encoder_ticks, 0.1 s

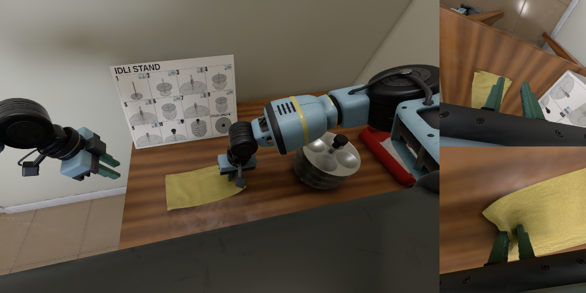R joints 106 30 -115 108 77 -62 81, 416 -114 13, 0 5 -100, -2 100 5, 16. L joints 107 59 -94 117 91 -70 -24, 441 226 144, 5 -26 -97, 99 16 1, 29. Torso joints 455. Base. Camera 156 -14 562, 58 -12 -80, -20 -98 0
3255,2387,734,3275,2926,1341,2964,16,3266,2720,974,3376,3081,1250,1773,29,455,0,0,2048

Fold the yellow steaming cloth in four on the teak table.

3251,2381,733,3270,2921,1343,2968,11,3267,2720,974,3375,3082,1249,1772,29,455,0,0,2048
